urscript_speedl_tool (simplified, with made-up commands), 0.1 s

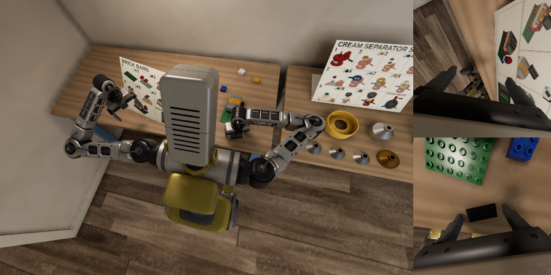R 69 893 390, 0 100 0, 99 0 15, 87. L -465 756 486, 0 100 0, 73 0 69, 110. Base. Camera 907, -9 92 39, 100 10 0

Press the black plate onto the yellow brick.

right: speedl(in_tool([0.000, 0.000, 0.000, 0.00, 0.00, 0.00]), a=5)
right: rq_move(52)
left: speedl(in_tool([0.000, 0.000, 0.000, 0.00, 0.00, 0.00]), a=5)
left: rq_move(0)
set_base([0.000, 0.000, 0.00])
